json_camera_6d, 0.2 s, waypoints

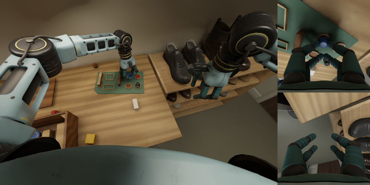R 234 -9 416, 0 50 87, 8 -86 50, 38, tips 18 -27 131, 19 27 131, -19 27 131, -19 -26 131. L -53 -99 654, 9 62 78, 86 -44 25, 15, tips 19 15 130, 19 -16 131, -19 -7 128, -19 7 128. Base. Camera 1353, 0 -50 -87
{"right": {"position": [0.234, -0.009, 0.416], "rotation": [-0.997, -0.067, 0.044, 0.080, -0.863, 0.499], "gripper": 0.038, "thumb": [0.018, -0.027, 0.131], "index": [0.019, 0.027, 0.131], "middle": [-0.019, 0.027, 0.131], "ring": [-0.019, -0.026, 0.131]}, "left": {"position": [-0.053, -0.099, 0.654], "rotation": [-0.502, -0.647, 0.574, 0.860, -0.444, 0.252], "gripper": 0.015, "thumb": [0.019, 0.015, 0.130], "index": [0.019, -0.016, 0.131], "middle": [-0.019, -0.007, 0.128], "ring": [-0.019, 0.007, 0.128]}, "base": [0.000, 0.000, 0.000]}

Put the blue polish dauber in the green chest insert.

{"right": {"position": [0.234, -0.009, 0.416], "rotation": [-0.997, -0.067, 0.044, 0.080, -0.863, 0.499], "gripper": 0.038, "thumb": [0.018, -0.028, 0.131], "index": [0.019, 0.027, 0.131], "middle": [-0.019, 0.027, 0.131], "ring": [-0.019, -0.027, 0.131]}, "left": {"position": [-0.053, -0.100, 0.653], "rotation": [-0.502, -0.647, 0.575, 0.860, -0.444, 0.251], "gripper": 0.019, "thumb": [0.019, 0.018, 0.130], "index": [0.019, -0.019, 0.131], "middle": [-0.019, -0.010, 0.128], "ring": [-0.019, 0.010, 0.128]}, "base": [0.000, 0.000, 0.000]}
